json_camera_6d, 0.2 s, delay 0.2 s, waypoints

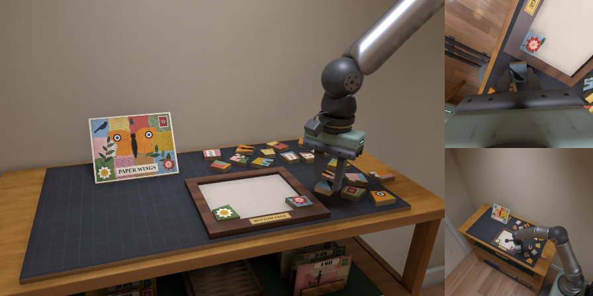R 224 72 800, -1 92 40, -78 -26 57, 34. Base. Camera 449, 1 -92 -40
{"arm": {"position": [0.224, 0.072, 0.800], "rotation": [-0.630, 0.299, -0.717, -0.777, -0.259, 0.574], "gripper": 0.034}, "base": [0.000, 0.000, 0.000]}

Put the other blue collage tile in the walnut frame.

{"arm": {"position": [0.129, 0.061, 0.817], "rotation": [-0.785, 0.236, -0.573, -0.620, -0.317, 0.718], "gripper": 0.032}, "base": [0.000, 0.000, 0.000]}
